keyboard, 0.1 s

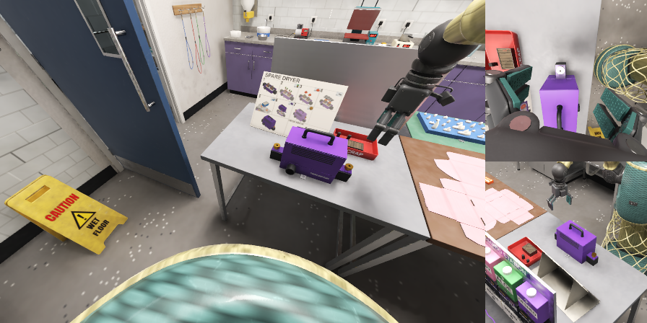R 435 307 417, 0 100 -1, -67 -1 -74, 112. Base. Camera 1364, 0 73 69, 100 0 0

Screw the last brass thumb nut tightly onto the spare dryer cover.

> r7 s2
